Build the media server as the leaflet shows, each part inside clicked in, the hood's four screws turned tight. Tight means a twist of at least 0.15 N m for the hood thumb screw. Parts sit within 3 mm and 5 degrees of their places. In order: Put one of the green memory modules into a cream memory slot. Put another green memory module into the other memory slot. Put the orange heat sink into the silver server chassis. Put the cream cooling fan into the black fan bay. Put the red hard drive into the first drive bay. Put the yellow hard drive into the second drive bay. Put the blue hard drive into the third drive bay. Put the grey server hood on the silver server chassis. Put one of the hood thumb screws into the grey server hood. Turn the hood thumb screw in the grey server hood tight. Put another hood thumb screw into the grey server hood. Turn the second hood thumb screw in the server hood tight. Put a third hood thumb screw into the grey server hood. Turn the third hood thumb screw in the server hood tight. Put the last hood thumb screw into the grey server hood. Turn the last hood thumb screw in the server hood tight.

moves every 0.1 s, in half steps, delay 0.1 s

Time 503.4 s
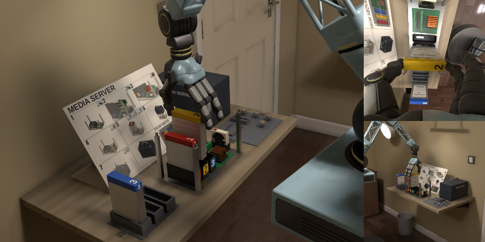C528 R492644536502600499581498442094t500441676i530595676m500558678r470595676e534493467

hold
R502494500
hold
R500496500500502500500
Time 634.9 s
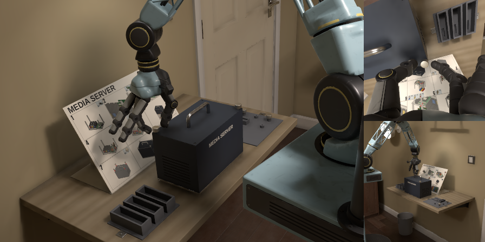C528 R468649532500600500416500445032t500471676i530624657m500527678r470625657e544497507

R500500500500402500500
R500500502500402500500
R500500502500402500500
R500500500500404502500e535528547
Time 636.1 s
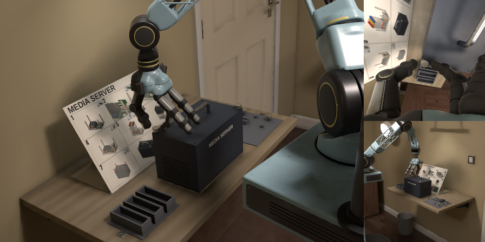C528 R468649533500600500590500457032t500471676i530624657m500527678r470625657e562512531

hold
R500502500500500500500t500503500m500497500
R500504500t500505500m500495500
hold
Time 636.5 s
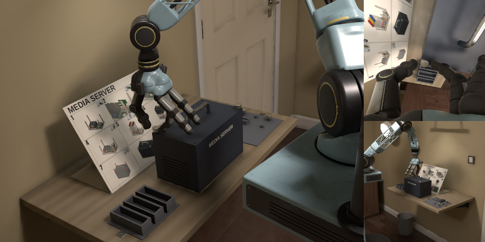C528 R468649533500600500590500457031t500471676i530624657m500526678r470625657e562512531

Rt500505500m500495500
Rt500505500m500495500
Rm500495500
R500500500500502500500t500504500m500501500
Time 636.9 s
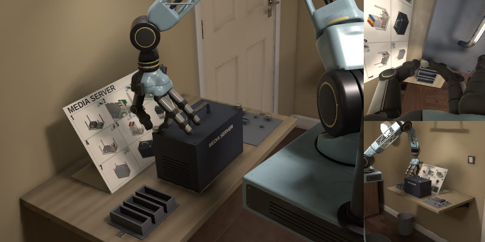C528 R468649533500600500590500457020t500477676i530624657m500521678r470625657e562513531

R500500500500508500500t500501500m500498499
R500502500500524498500t500505498i500497503m500489496r500497503
R502502500500544498500t500511496i500493506m500480493r500493506
R502502498500566500500t500514494m500476490r500493506
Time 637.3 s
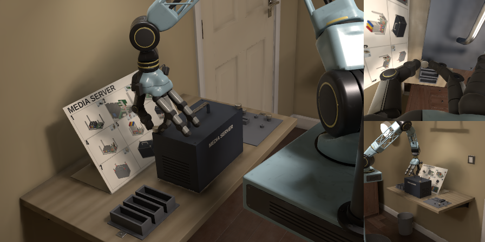C528 R468650533500600500584500446017t500479676i530624658m500519678r470624658e561512530

R502500500500586500500t500514494i500492506r500492506e478474469
R500500500500594500500t500515494i500492506r500492506
R500500500500594500500i500492506r500492506
R500500498500594500500i500492505r500492505
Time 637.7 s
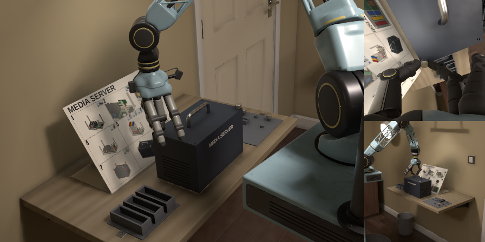C528 R468650533500600500534500406015t500480675i530614666m500518677r470614666e556506523

R500502498498596498500i500492505r500492505
R502502498498596498500i500492505r500492505
R502502498500594500500i500492505r500492505
R502502498500594500500
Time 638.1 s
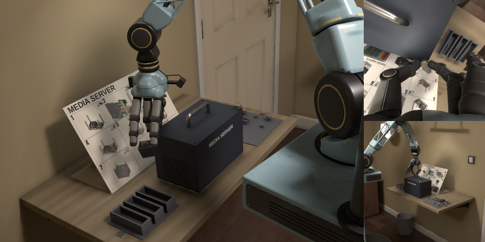C528 R468650533500600500463500407015t500480675i530604672m500518677r470605672e549501514

R500504498500598498500
R500506498500600498500
R500504498500598498500
R502504498500598500500e476492470
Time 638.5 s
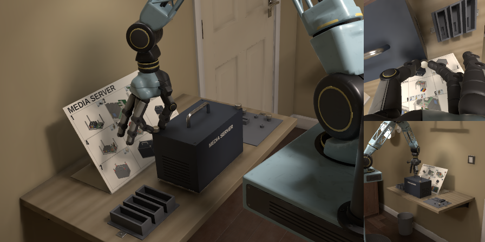C528 R468650533500600500410500457015t500480675i530600675m500518677r470600675e542497505

R500506498500600500500
R500504498500600498500
R500504498498600498500
R500506498500598500500
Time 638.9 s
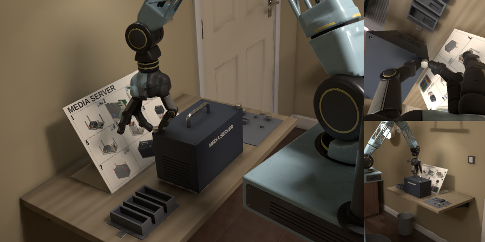C528 R468650532500600500405500531015t500480675i530600675m500518677r470600675e537495498

R500506498500598500500
R500504498500600498500
R500504500500600498500
R500506500500600500500
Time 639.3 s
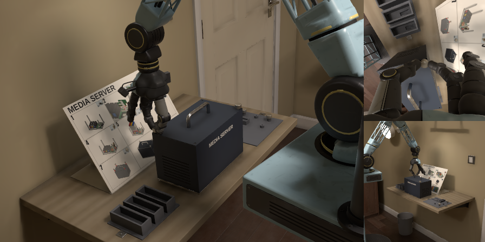C528 R468650532500600500453500588015t500480675i530600675m500518677r470600675e531493491

R500506500500598500500
R500506500500598498500
R500506500500600498500e475504476
R502506500500600500500
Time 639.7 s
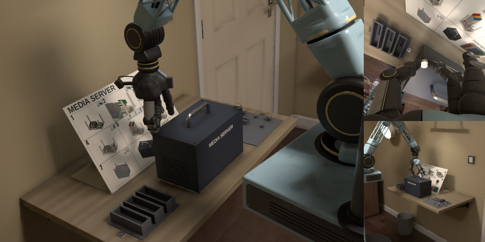C528 R468650533500600500526500597015t500480675i530600675m500518677r470600675e525493483

R502504500500580500500
R500504500500540498500
hold
hold
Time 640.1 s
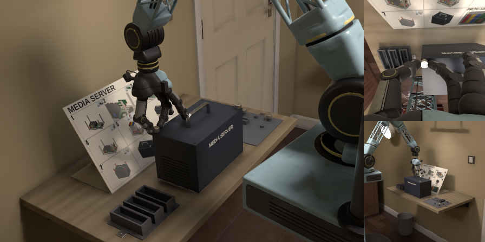C528 R468650533500600500567500574015t500480675i530600675m500518677r470600675e521493479

R502502500t500512496m500482494
R502498500498496500500t500504499m500493498
R502496500498490500500t500499500m500501500
R500496498500482500500
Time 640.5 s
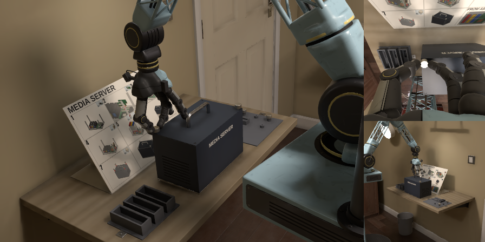C528 R468649533500600500566500575016t500479676i530600675m500519678r470600675e521493479

R500496498500450500500t500500499
R500498498500416500500t500500499m500500499
R500500500500402502500t500497500m500501499
R500502500500400502500t500494500i500507496m500506500r500507496
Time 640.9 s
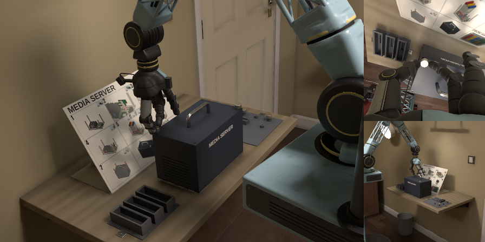C528 R468649532500600500535500594019t500478675i530600675m500520678r470600675e524493482

R502500498500400500500i500514491m500507500r500514491
R502500500498400500500i500519487m500505501r500519487
R500500500498400500500t500498501i500517488r500517488
R500500500500402500500i500512491r500512491
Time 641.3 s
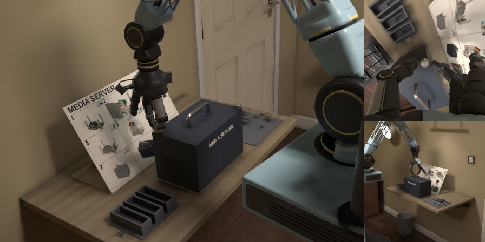C528 R468649532500600500452500588031t500473675i530615665m500527678r470615665e530493489

R500500498500402502500i500507494
R502500498500400502500t500499500m500499500r500503497
R502500502500400500500
R500500502500402500500i500503497r500503497
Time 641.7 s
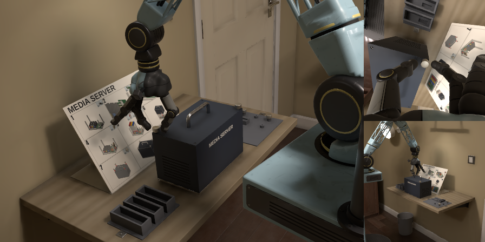C528 R468649532500600500408500539032t500472676i530622659m500527678r470622659e535494495

R500500500498402500500i500504496r500505496
R502500500498400500500
R502500502500400502500r500503497e532512542
R500498500500402502500i500503497
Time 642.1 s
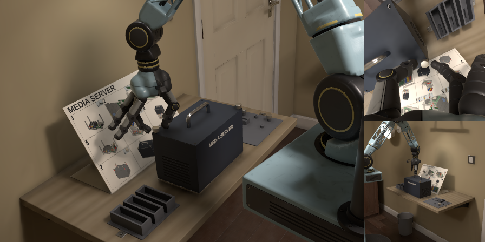C528 R468649532500600500410500456032t500471676i530622660m500526678r470625657e541496503

R500500500500402500500
R500500502500420500500
R500500500500460500500
R500500500500490500500i500503497
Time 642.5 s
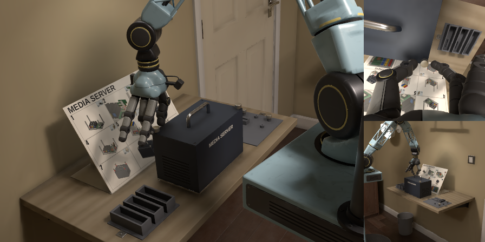C528 R468649533500600500454500411032t500471676i530621660m500526678r470625656e547498511

hold
hold
R500504500500500500500t500503500i500505496m500497500
R500506500t500505500m500495500
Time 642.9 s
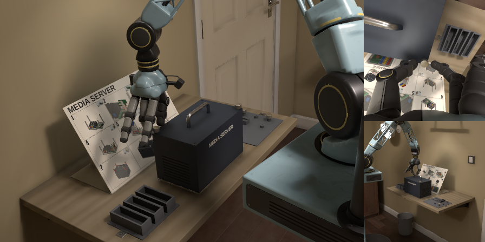C528 R468649533500600500455500410032t500471676i530620661m500526678r470625656e547499511

R500506500t500505500m500495500
Rt500505500m500495500
R500500500t500505500m500495500
Rt500505500m500495500
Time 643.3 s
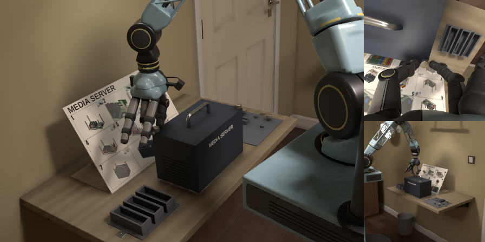C528 R468650533500600500456500410021t500476676i530625657m500521678r470625656e547499512

R500500500500502500500t500505500m500500499
R500500500500508500500t500507497i500499501m500487495r500498502
R500502500500524500500t500522490i500496504m500465482r500493506
R498504500500544500500t500534480i500493506m500447465
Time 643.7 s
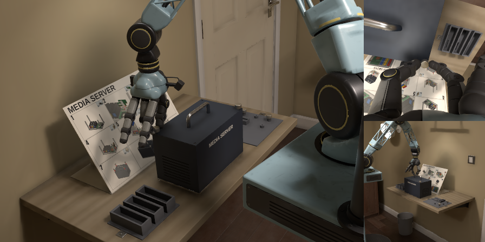C528 R468650533500600500451500413017t500480676i530624657m500520678r470624657e547499511

R500502500500568500500t500537478i500492507m500444460r500492506
R500502500500590500500t500537478i500492506r500492506
R500502500500600500500i500492506r500492506
R498502500500600500500t500536479i500492506r500492505e476492468
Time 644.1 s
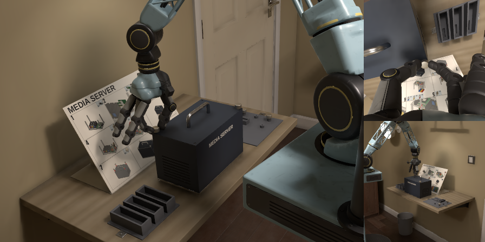C528 R468650533500600500412500452014t500481675i530615665m500518677r470615665e542497506

R498502500500598500500i500492505r500492505
R500502500500600498500r500492505
R500502500500600498500i500497502r500492505
R500502500500600500500i500495503r500492505
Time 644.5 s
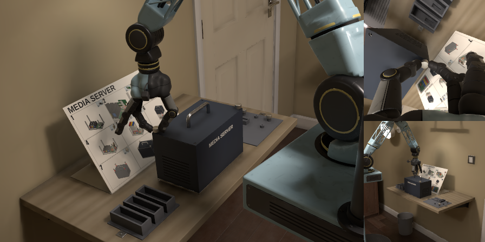C528 R468650532500600500403500526014t500481675i530606671m500518677r470605671e537495498

R500502502500600500500i500495503r500493504
R500502502500600498500i500497502
R500502500500578498500i500498501r500498501
R500502500500538500500
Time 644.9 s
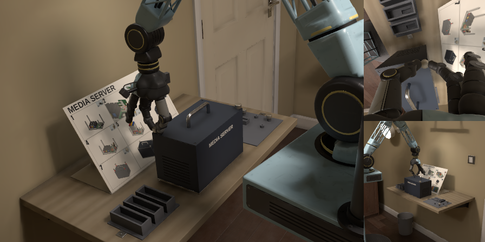C528 R468650532500600500446500584014t500481675i530603673m500518677r470598675e531494491

Ri500500499r500499500
Ri500499500
Ri500498501r500499500
R500502502500512500500i500495502r500498501
R502502502500534500500
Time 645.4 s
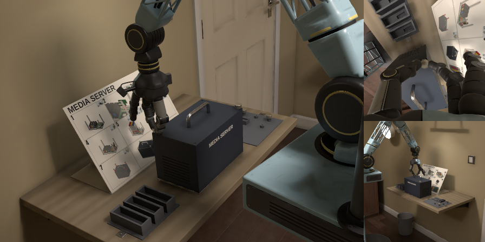C528 R468650532500600500454500589014t500481675i530601674m500518677r470596676e529493489

R500502502500558500500
R500502502500582498500i500497501r500499500
R500502502500574498500
R500502502500538500500
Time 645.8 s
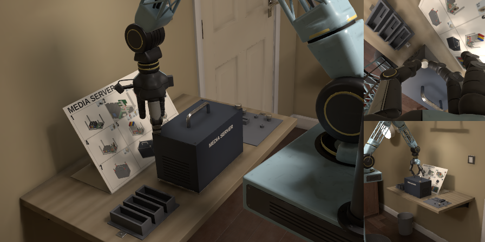C528 R468650532500600500493500600013t500481675i530596676m500518677r470595677e526493485

hold
hold
R502502502498524500500
R502502502498548500500
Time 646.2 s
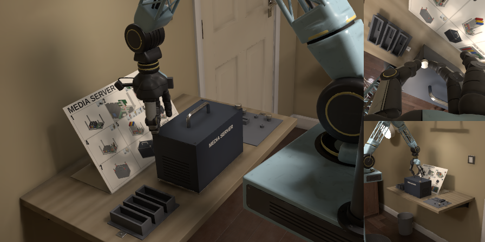C528 R468650532500600500509500600013t500481675i530594676m500518677r470594676e525493484

R502502502500572500500e483502484
R502502502500584498500
R500502502500558500500
R497500503500522500500
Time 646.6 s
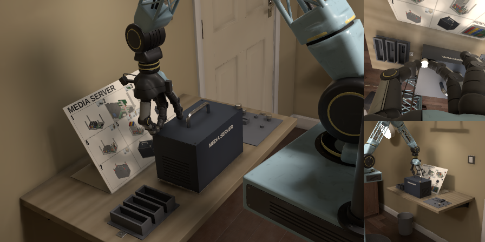C528 R468650532500600500547500588013t500481675i530594676m500518677r470594676e522493480

hold
hold
Rt500528486m500456474
Rt500510496m500483494
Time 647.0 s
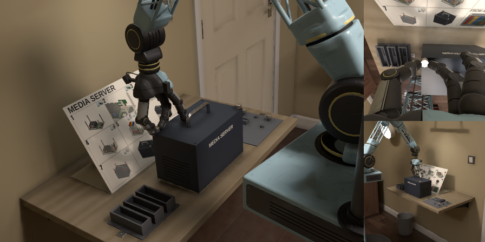C528 R468650532500600500562500578013t500481675i530594676m500518677r470594676e521493479

Rt500499500m500499500
R497502505m500501500
hold
R497502503500500500500t500500499
Rt500498499m500502500
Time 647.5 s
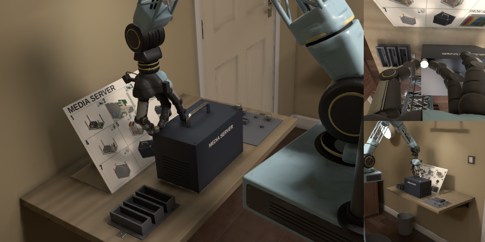C528 R468650532500600500562500578018t500478675i530594676m500520677r470594676e521493479

Rt500494500i500510495m500506500r500510495
Rt500493500i500517491m500508500r500519489
Rt500494501i500517491m500509501r500520489
Rt500497501i500516489m500507501r500519487
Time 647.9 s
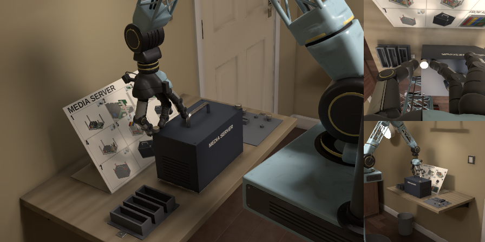C528 R468650533500600500562500578028t500473675i530606671m500524677r470606670e521494479

Ri500514489m500506502r500513491
R502496500i500512491r500509493
R502480500
R502460502500498500500t500501500m500501500r500502498
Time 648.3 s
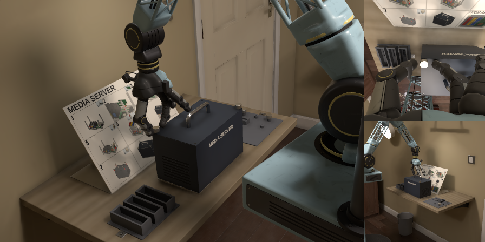C528 R468650533500600500562500578035t500471676i530621660m500529678r470623659e521493479

R510444512500490500500m500497500
R522442529500480500500m500496499r500502498
R543462554500464500500
R560488574498450500500r500504496
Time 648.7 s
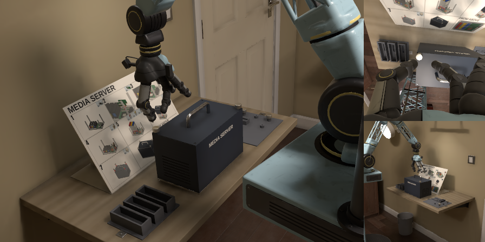C528 R471638537500600501553500585033t500471676i530624657m500528678r470622660e528489477

R564500583498444500500i500500499m500499500
R565502586500442500500
R566500582500442500500i500501499
R566500582500442500500i500505496r500503497
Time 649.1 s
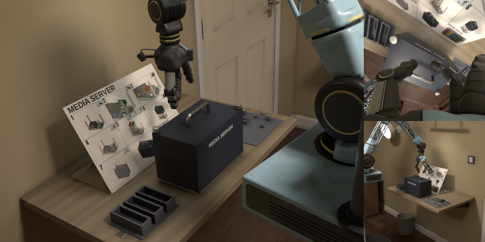C528 R486638555500600500513500599032t500471676i530621660m500527678r470622659e535489487

R566500584500442500500i500505496
R566500584500442500500i500503497r500503497
R564500583500442500500
R566500584500444500500
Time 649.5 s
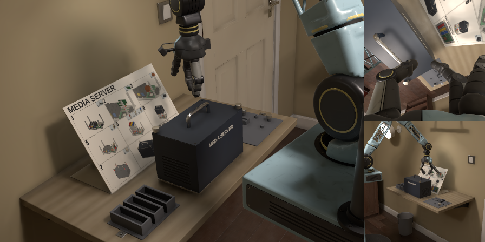C528 R498638571500600500474500597032t500471676i530625657m500526678r470621660e544492498

R566500584502444500500i500503497
R564500582502442502500r500503497
R566500582500442500500
R566500584500444500500
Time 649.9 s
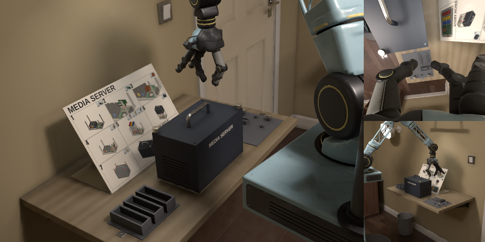C528 R515638591500600500431500573031t500471676i530622659m500526678r470620661e553496509

R564502583500444500500r500503497
R566504584502442500500e556532553
R566508584502442500500r500503497
R566514582502444500500r500503497
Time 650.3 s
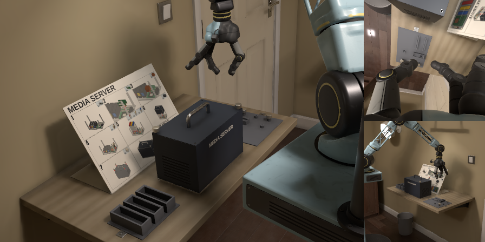C528 R529638610500600500407500537031t500471676i530623659m500526678r470619662e564502521

R563524579502446500500i500503497r500503497
R559534576500446500500r500507494
R555552569500452500500
R544570559502460500500r500507494
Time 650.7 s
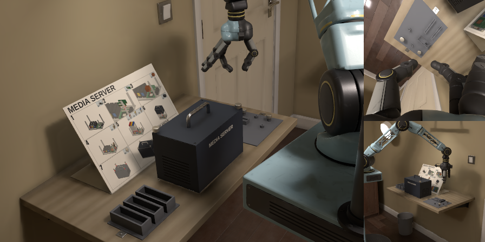C528 R543644627500600499400500496031t500471676i530622659m500526678r470620661e575513533

R529588537502474500500
R513600517502488500500
R501604504
R498600498
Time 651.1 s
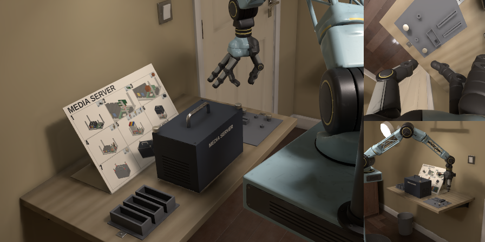C528 R548664634500600499402500479031t500471676i530622659m500526678r470625657e580527544

R499584496
R498562498
R498532498
hold
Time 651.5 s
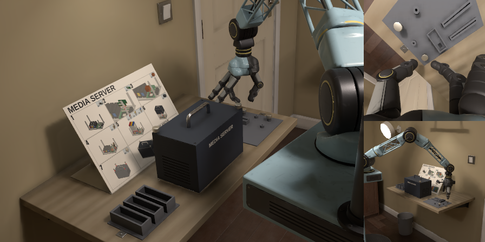C528 R548680634500600499402500480031t500471676i530622659m500526678r470625657e578537550

hold
hold
R500524502
R500544502
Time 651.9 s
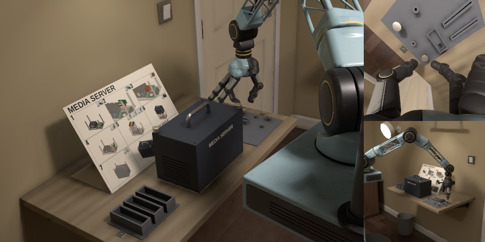C528 R548681634500600500402500480031t500471676i530622659m500526678r470625657e578537551

R498550502
R498536500
R500520498
hold
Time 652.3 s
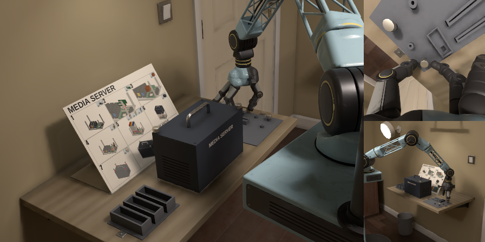C528 R548690634500600500402500480031t500471676i530622659m500526678r470625657e577543554

hold
hold
Rt500503500i500502498m500497500
R500498500t500505500m500495500
hold
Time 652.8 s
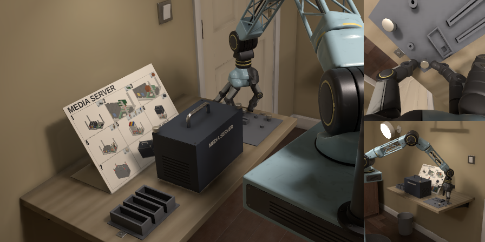C528 R548691634500600500402500480031t500472676i530622659m500526678r470625657e577544554

Rt500505500i500503497m500495500
Rt500505500m500495500
Rt500505500m500495500
Rt500501500m500499500
Rt500514494i500502498m500477490r500498502
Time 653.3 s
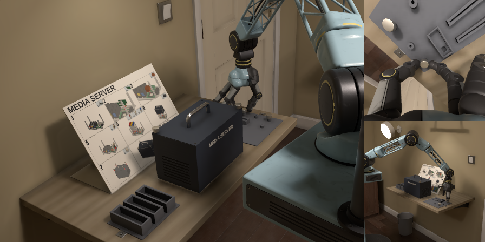C528 R548690634500600500402500480019t500478676i530621661m500520678r470625657e577544554

Rt500528486i500499501m500457475r500495505
Rt500538477i500495504m500445460r500491508
Rt500537478i500493505m500446461r500491507
R500500500t500537479i500492506m500445461r500492506
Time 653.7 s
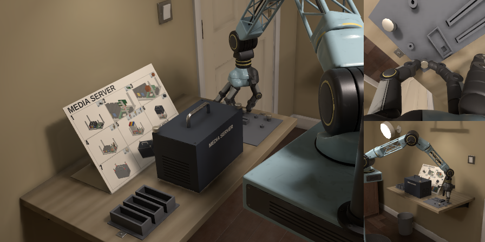C528 R548690634500600500402500480014t500480675i530619662m500518677r470622660e577544554

Ri500492506r500492506
Ri500492505r500492505
R500488500i500495503r500492505
R500468500
